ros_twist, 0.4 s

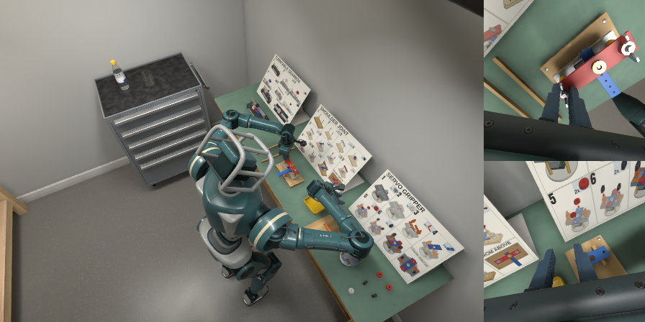R 471 -252 144, 60 -35 -72, -51 -86 0, 30. L 482 125 110, 0 -1 -100, -92 -39 0, 14. Base. Camera -284 -540 1427, 34 49 -80, 77 -64 -6

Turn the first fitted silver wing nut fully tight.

right_twist: {linear: {x: 0.000, y: 0.000, z: 0.000}, angular: {x: 0.00, y: 0.00, z: 0.00}}
right_gripper: {position: 0.030}
left_twist: {linear: {x: 0.001, y: 0.000, z: 0.000}, angular: {x: 0.01, y: -0.01, z: -0.65}}
left_gripper: {position: 0.000}
cmd_vel: {linear: {x: 0.000, y: 0.000}, angular: {z: 0.000}}
